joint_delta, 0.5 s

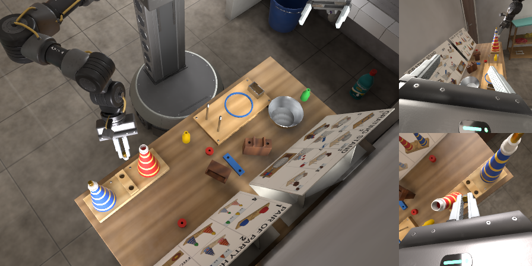R joints 108 70 -106 107 -73 -19 -34, 545 -522 176, 45 -18 -87, -37 -93 0, 11. L joints 45 47 -15 112 -56 11 -132, 572 202 337, 44 -89 -14, -83 -34 -43, 110. Torso joints 709. Camera 1007 -595 1190, -34 27 -90, 57 82 3

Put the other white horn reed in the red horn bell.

R668459403559491600489489 L505499498500498498503500 T498
